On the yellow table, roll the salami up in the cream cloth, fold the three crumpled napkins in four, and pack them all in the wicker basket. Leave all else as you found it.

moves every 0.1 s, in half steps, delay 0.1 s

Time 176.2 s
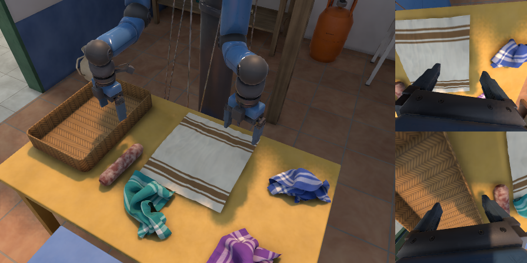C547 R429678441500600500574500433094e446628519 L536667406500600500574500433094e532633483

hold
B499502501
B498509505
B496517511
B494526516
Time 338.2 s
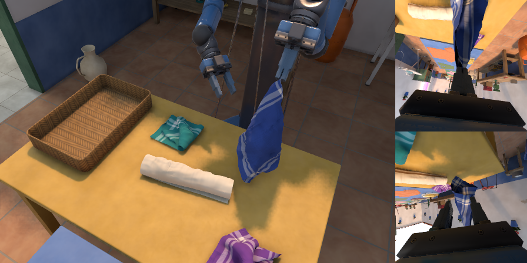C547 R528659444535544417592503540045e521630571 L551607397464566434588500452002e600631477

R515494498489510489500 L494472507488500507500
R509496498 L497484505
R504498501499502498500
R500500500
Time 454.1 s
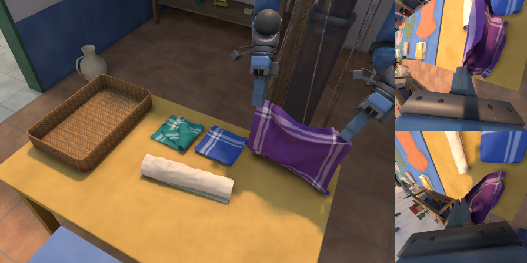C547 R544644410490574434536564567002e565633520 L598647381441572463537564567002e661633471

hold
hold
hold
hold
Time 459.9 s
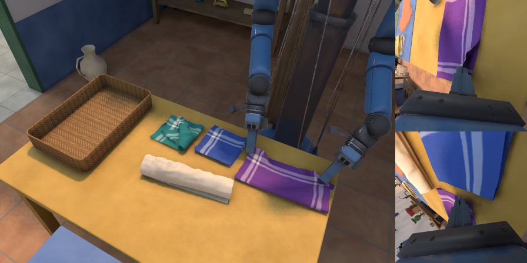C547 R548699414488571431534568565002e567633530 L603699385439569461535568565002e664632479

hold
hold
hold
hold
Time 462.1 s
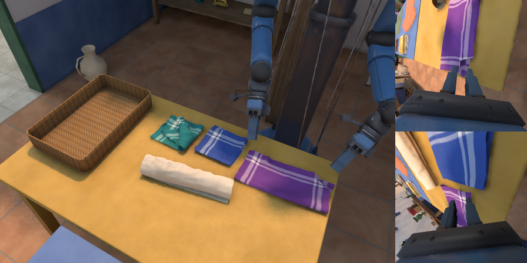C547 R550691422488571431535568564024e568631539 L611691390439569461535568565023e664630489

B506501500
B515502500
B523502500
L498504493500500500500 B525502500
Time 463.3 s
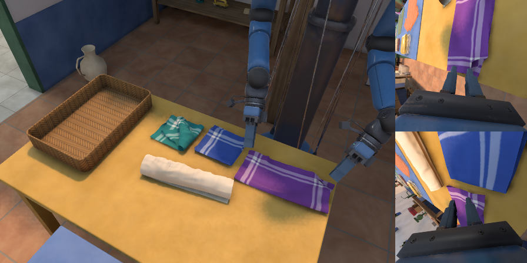C547 R545691412488571431535568564024e564631530 L607691381439569460535568564023e660630479

L499500498
hold
hold
R502498494507488504503 L496498507496512491503
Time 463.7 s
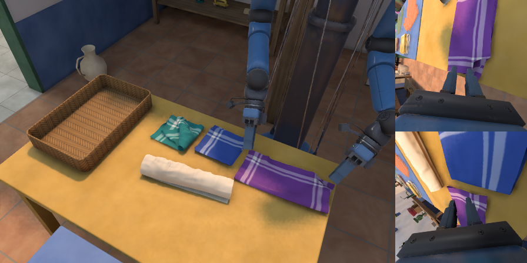C547 R545691412488571431535568564024e564631529 L607691380439569460535568564023e660630479

R503498482513474507505 L489500510492524481506
R503496474514468510500 L485498509493528480500
R501494471516470510507 L483498510493526480508
R500492469516470510500 L481496516493526480500
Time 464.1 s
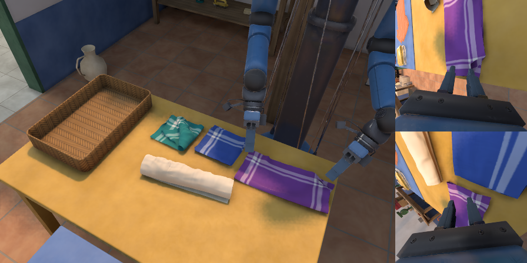C547 R546690407497578437515563577031e563632521 L604690382443576468557564552031e661631476

R502492469514470510503 L481494518493528480503
R502492468514470510500 L479494517491528479500
R501492465516470510500 L477494517491528479500
R501490463516470510500 L477494517493528480500
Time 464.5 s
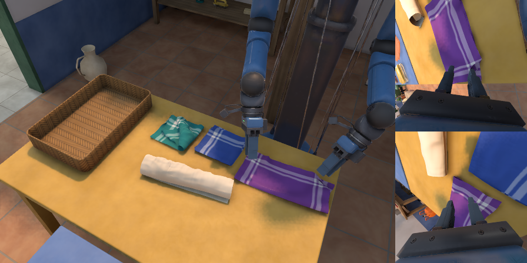C547 R546689399504584447491554584034e560633508 L599689386450583474576556533034e663631473

R503492464516470510505 L477496517493526480505
R505494466516470510500 L477498517493526480500
R506494469514470510503 L479496517493528480500
R510494472514472510500 L479496517493528480500
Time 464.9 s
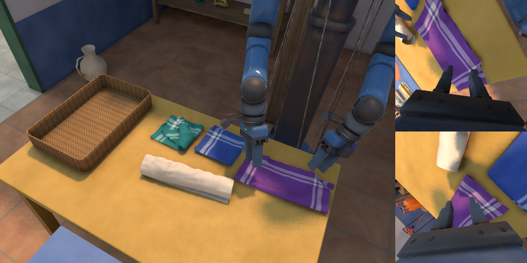C547 R547687392508591458467542585042e558632494 L594688390459589479589544513039e663632469

R513496473516472510500 L477498517493526480505
R517498475516470508500 L477500515493526480500
R523502477514470508505 L478502513492524481500
R531506475514470510500 L476504512494522484500
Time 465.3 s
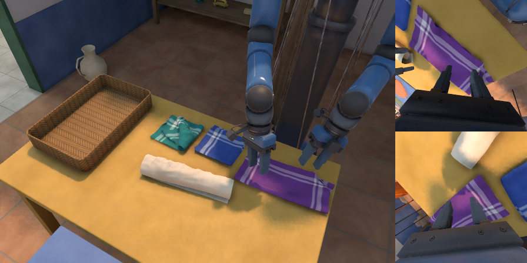C547 R551687386510595471446529579047e557629482 L589689393469593480595530493044e661633464

R538508473516470510500 L474506514494522484505
R543510470516470510500 L472508513494522482500
R546512469514470510505 L472510511494524482500
R545514471514470510500 L475512508494522484500
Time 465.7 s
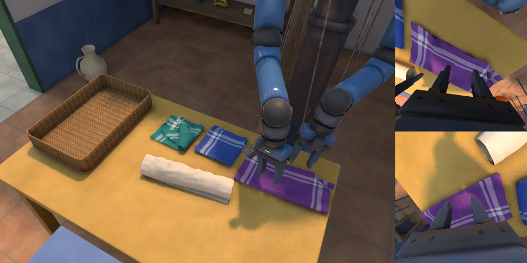C547 R560690379507599485427515567052e559623468 L583690396479596480595516475049e657633459

R540516473514470510500 L479514509494522484505
R530516479514470510500 L483516508494522484500
R522518487514472510503 L489516503494522484500
R512520495511480507500 L495520503497514489500
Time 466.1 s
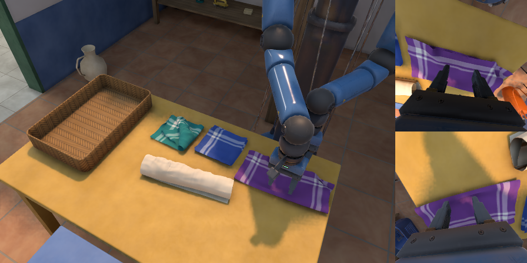C547 R567694375501600497413502549055e563614453 L579694397488597479591502458054e652633455

R502524499505490503500 L498524501499508496500
R502526501502496501500 L500526500499504498500
R502526501 L500524500
R500516500 L500516500
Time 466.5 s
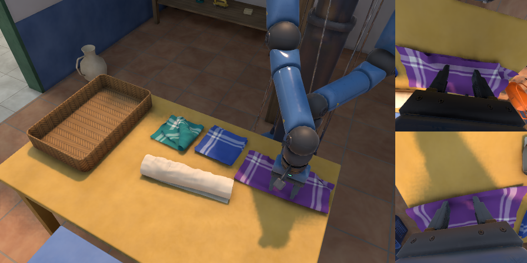C547 R568700374500600500411500545055e564609448 L579700397490597478589499455054e651633454

hold
hold
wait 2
R500502500 L500502500
R500504500 L500504500
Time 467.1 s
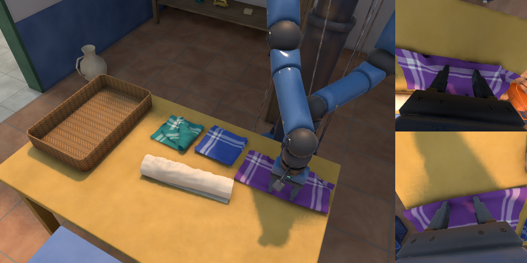C547 R568700375500600500411500545055e564609447 L579700397489597478589500455054e651633454

R500506500 L498504499
R500506500 L498504499
R500504500 L500506500
R499504502 L501506498
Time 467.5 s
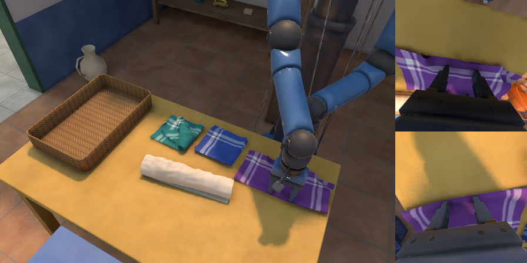C547 R568702374500600500411500545055e564608446 L579702397489597478589500455054e651633454

L501504498
R500502500 L498504499
R500504500 L500506500
R500504500500500500490 L500508500500500500490
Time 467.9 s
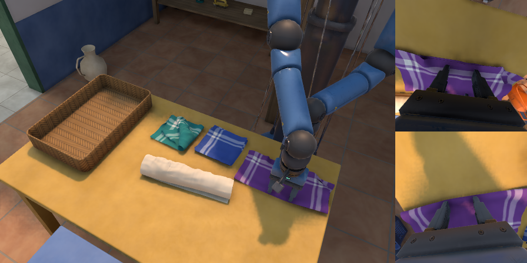C547 R568702375500600500411500545055e564607446 L579702397489597478589500455054e650633454

R501504498500500500490 L500508500500500500490
R501504498500500500490 L500506500500500500490
R500504500 L500506500500500500493
R500504500
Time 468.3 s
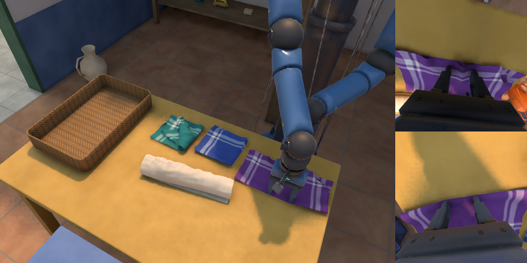C547 R568703375500600500411500545051e564606445 L578702397489597478589500455044e650633454

R500504500500500500496 L502508501
hold
hold
hold
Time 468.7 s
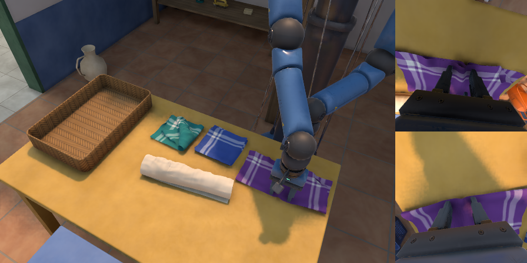C547 R568703375500600500411500545041e564606444 L578702397489597478589500455041e650633454

R498506499
R500506500500500500490 L502508501502500499490
R499506502500500500490
R499504502500500500497
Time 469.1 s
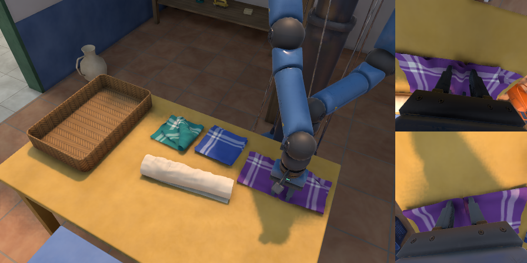C547 R568703374500600499411500545031e564605444 L578702397489597478589500455041e650633454

L502508501500500500492
R499506502
L502508501
R499506502500500500490 L502508501500500500490
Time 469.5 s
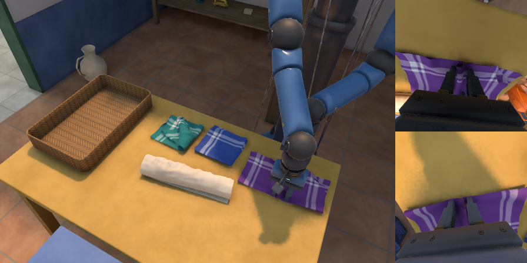C547 R568703374500600499411500545029e564606444 L578702397489597478589500455028e650633454

R499506502500500500490
R499506502502500499497 L502508501501500498497
hold
R498506501500500500491 L500508500502500501492
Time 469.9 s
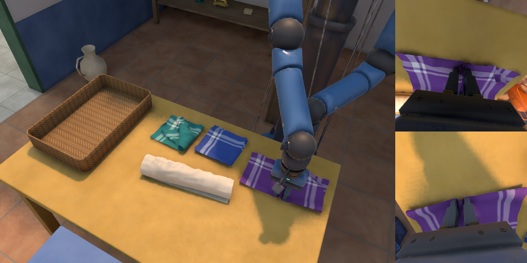C547 R568703374500600500411500545017e564604443 L579702397489597478589500455017e650633454

R499506502500500500491 L502508501502500501492
R499506502500500500495 L501508502500500500495
L501508502500500500495
L502508501501500498495
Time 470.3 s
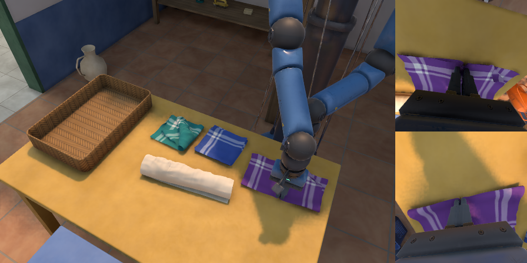C547 R568703374500600500411500545003e564605444 L578702397489597478589500455010e650633454

hold
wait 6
L500510500
hold
L501508502
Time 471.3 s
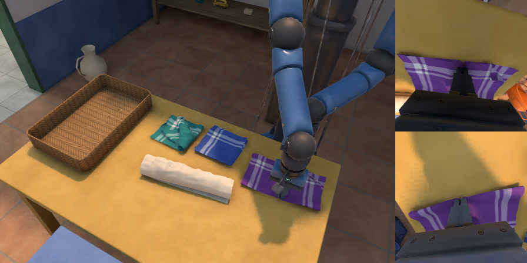C547 R568703374500600500411500545003e564605444 L579702397489597478589499455003e650633454

hold
hold
L502510501
hold
hold
L502508501
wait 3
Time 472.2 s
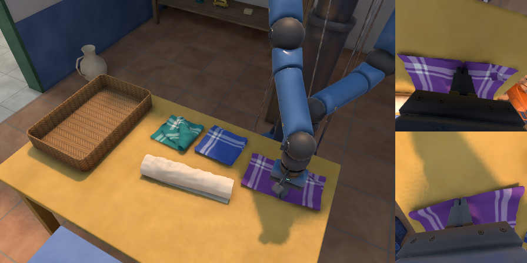C547 R568703374500600500411500545003e564605444 L579702397489597478589500455003e650633454

hold
L502510501
hold
hold
L502508501
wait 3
L502510501
hold
hold
R499508502 L502508501
hold
R499506502
hold
L502510501
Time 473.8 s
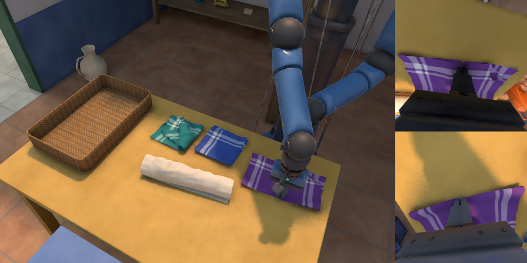C547 R568703374500600500411500545003e564605444 L579702397489597478589500455003e650633454

hold
hold
L502508501
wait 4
L502510501
hold
hold
L502508501
hold
R499508502
hold
hold
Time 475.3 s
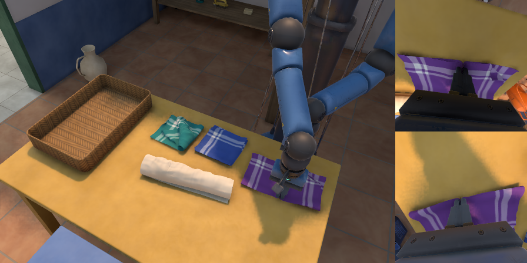C547 R568703374500600500411500545003e564605444 L579702397489597478589500455003e650633454

L502508501500500500497
hold
hold
hold
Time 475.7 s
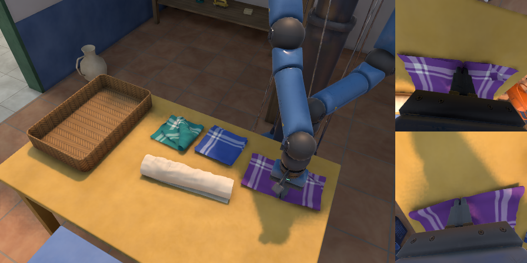C547 R568703374500600500411500545003e564605444 L579702397489597477589500455003e650633454

hold
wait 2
R499492502 L501494502
R499476502500502500500 L501480502502502499500
R498460501500504500500 L499462502
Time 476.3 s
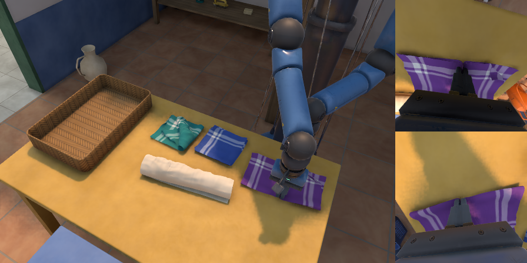C547 R568702375500600500411500545002e564609447 L579701397489597478589500455003e651633454

R497450503 L501452502502502501500
R498444506500502500500 L501450504502504501500
R498444506500504500500 L501450502500506500500
R496448507500512500500 L503448503500512500500
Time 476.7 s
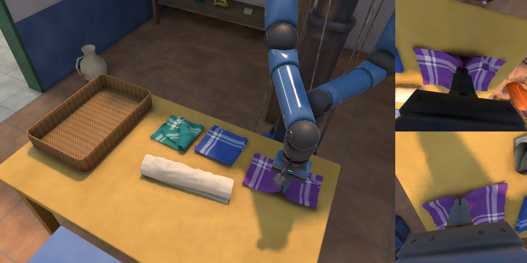C547 R567691375500600499412500547002e563614454 L579691397488597479588501453003e652633455

R493450511502522501500 L505448503501520498500
R491446518502528501500 L507448506501528498500
R487444526500532500500 L508446508500532500500
R485448533500534500500 L512448509500532500500
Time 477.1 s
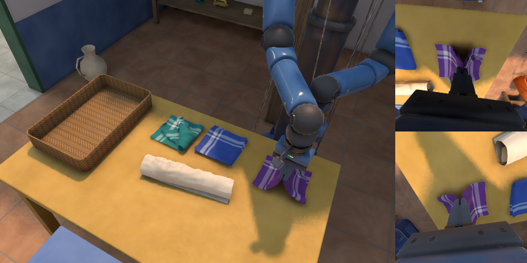C547 R566679378500600500421500562002e563618459 L580679398485597482579500438003e653633456

R486454536500534500500 L513454512500534500500
R490468537502532499500 L510466515500534500500
R492482539502532499500 L510478517502532501500
R495490542500534500500 L511488520502532501500
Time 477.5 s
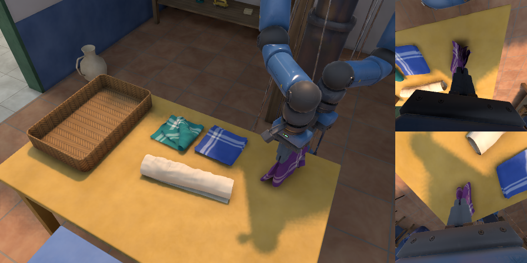C547 R563670386500600500440500580002e561622467 L583670401481597486560500420003e655633457

R496494545500534500500 L511494521500534500500
R501494552502532501500 L512496526500534500500
R504496557502532501500 L515494529500532500500
R505498559500534500500 L515496529500532500500
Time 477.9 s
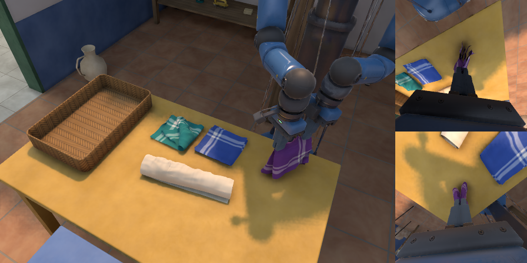C547 R562668397500600500462500592002e561627477 L585668406478597492538501407003e659633460

R507498560500534500500 L515496529500534500500
R507498558500532500500 L515498531500534500500
R510498556502532501500 L515498529500532500500
R512498555502532501500 L515500529502532501500
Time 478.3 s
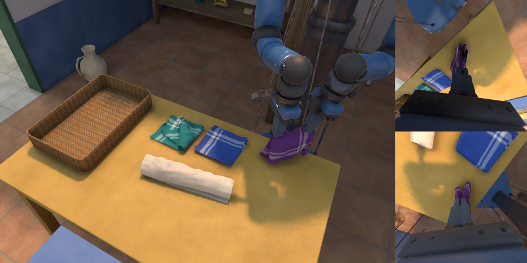C547 R564668410500600499487501599002e562631489 L589668413476597497513501401003e663633463

R513500553500530500500 L514498526502530501500
R515502554500528500500 L514500526500528500500
R517502554501528498500 L513502528500528500500
R519502555501526498500 L511504528500526500500
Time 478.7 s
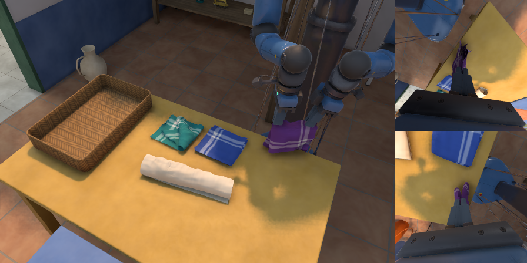C547 R567668422500600500510500600002e561633500 L592668419476597503490501400003e666632466

R519504555500526500500 L511504528500526500500
R519506553502526501500 L512504526500526500500
R518508548502526501500 L512506524500526500500
R516508541500526500500 L509508521500526500500
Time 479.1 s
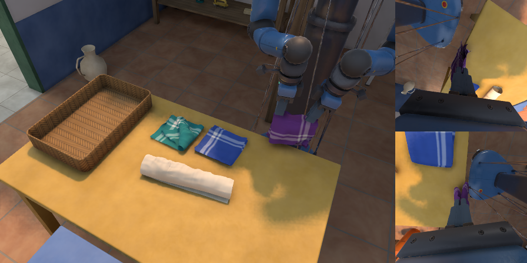C547 R571669434500600500530500595002e560633511 L594669425477597508470501404003e669631468

R514510535500524500500 L508510519500526500500
R508512523501520498500 L507512514500522500500
R505516514501516498500 L506516510500514500500
R504526507 L504526507500508500500
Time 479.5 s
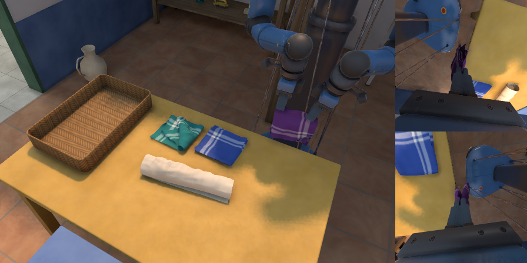C547 R574671441500600500546500589002e559633517 L596671429479597512454501411003e671631469

R504538507 L503538505
R503546505 L503546505
R501548502 L503546505
R501542502 L503540505
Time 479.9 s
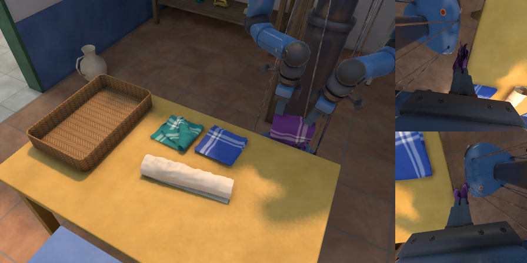C547 R575680442500600500548500588002e559633520 L597680430479597513452501412003e673630470

R501532502 L501532502
R499516502 L500518500
L500504500
hold
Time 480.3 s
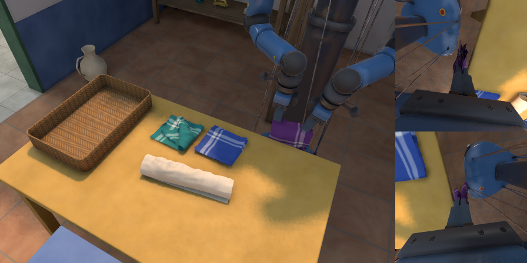C547 R575686442500600500547500588002e558632521 L597686430479597512452501412003e673630471

hold
hold
hold
hold
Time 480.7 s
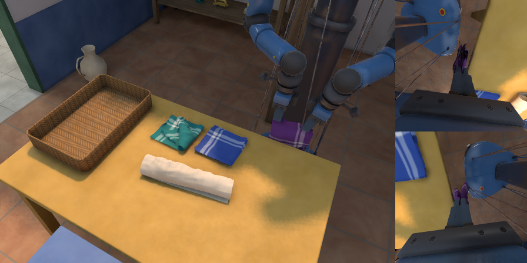C547 R575686442500600500547500588002e558632521 L597685430479597512452501412003e673630471

hold
hold
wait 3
R495508488 L494508490
R490516477499502502500 L487516478
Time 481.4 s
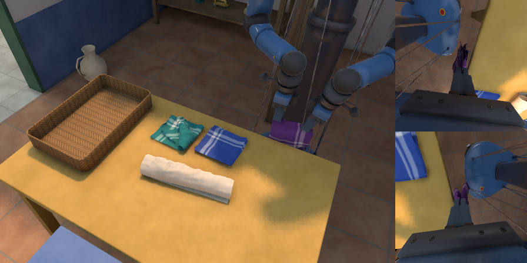C547 R575686442500600500547500588002e559633520 L597686430479597512452501412003e672630470

R483518469 L483518469
R481516462 L481518462
R479512461 L479514461498500499500
R479506461 L479506461
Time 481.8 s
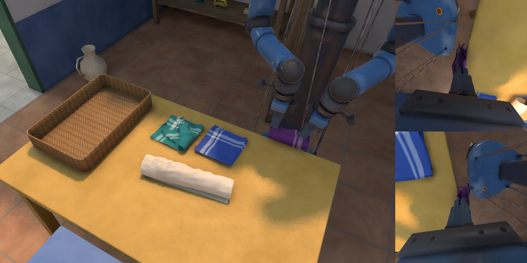C547 R571690435500600500548500588002e560633513 L593690423479597512452501412003e666632466

R478504459 L478502459
R476502457 L476504457
R475502454502500501500 L476504457
R475504454502500499500 L477504455502500499500
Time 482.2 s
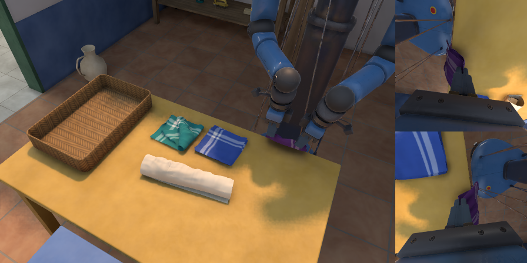C547 R566691425500600500548500588002e561633503 L588691414479597512452500412003e658633460

R475506454503500497500 L475506452505500497500
R475506454505500497500 L475506454505500497500
R475506454504500499500 L476506457505500497500
R476508457505500497500 L476508457505500497500
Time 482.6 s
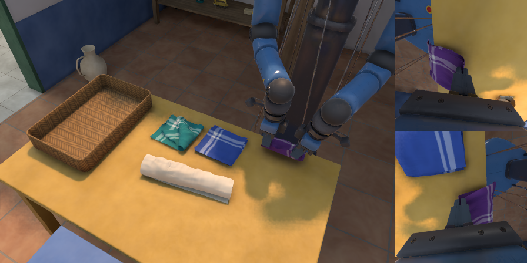C547 R560692415502600504548496588002e560631491 L582692403481597515452504412003e648633450

R477510461507500498500 L478510459505500497500
R479510463507500498500 L479510461505500497500
R481512464507500496500 L479514463507500496500
R481516464507502496500 L481516464507500496500
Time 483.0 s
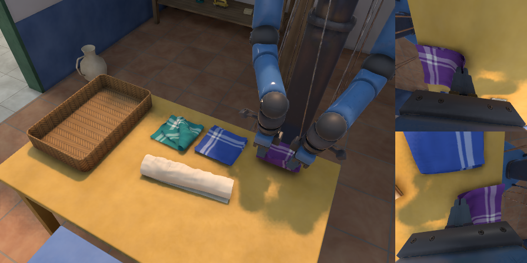C547 R555695406504600509548490587002e558628479 L577695394483597520452510413003e639630440

R480518466507502498500 L482516466507500496500
R482516468505500497500 L483516469507500496500
R486514474505500495500 L486514474505500495500
R491510481507500496500 L491510481505500497500
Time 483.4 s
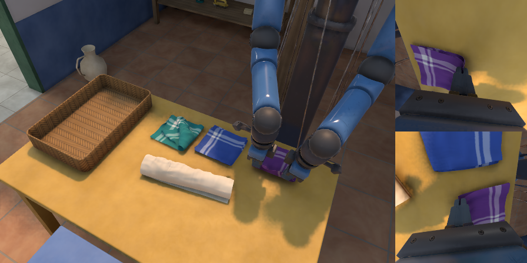C547 R551699399507599514548484586002e556622467 L573699387486596526453517413003e632626430

L496504491
hold
L499498502500500500500
hold
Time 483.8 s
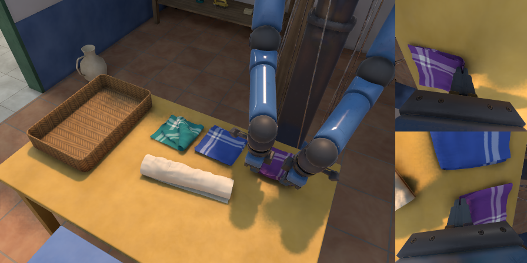C547 R550700397509598517547481586002e555621464 L572700385487595528453519414003e630625428

R500500500 L500500500
R498500499500500500516 L500500500500500500516
hold
R500500500 L500500500
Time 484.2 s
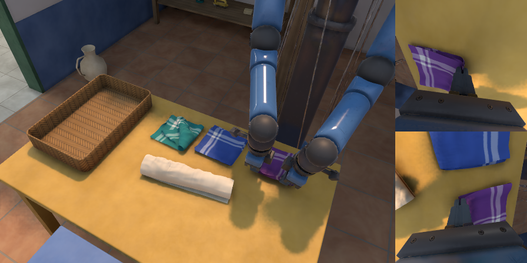C547 R550700397509598517547481586002e555621464 L572700385487595528453519414003e630625428

hold
hold
hold
hold
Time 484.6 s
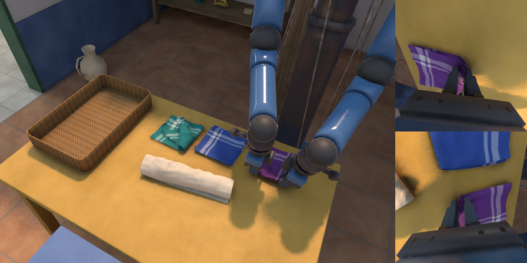C547 R550700397509598517547481586018e555621464 L572700385487595528453519414019e630625428

R501498498 L499498498
R499494496 L497494495
R496488493 L496488493
R492482490 L495482488
R491472485 L493472486
